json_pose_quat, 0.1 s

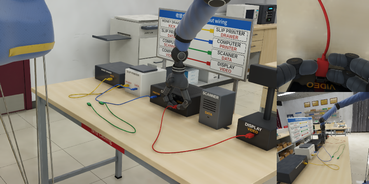R 750 -296 841, 3 2 -100, 6 100 2, 15, tips 0 -20 158, 15 18 159, -15 17 160. Base. Camera -562 -1204 1426, 72 63 -31, 67 -74 4
{"arm": {"position": [0.750, -0.296, 0.841], "rotation": [0.016, 0.032, 0.999, 0.009], "gripper": 0.015, "thumb": [0.000, -0.020, 0.158], "index": [0.015, 0.018, 0.159], "middle": [-0.015, 0.017, 0.160]}, "base": [0.000, 0.000, 0.000]}

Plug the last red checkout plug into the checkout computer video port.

{"arm": {"position": [0.755, -0.297, 0.843], "rotation": [0.017, 0.033, 0.999, 0.009], "gripper": 0.001, "thumb": [0.000, -0.010, 0.152], "index": [0.015, 0.008, 0.155], "middle": [-0.015, 0.008, 0.155]}}
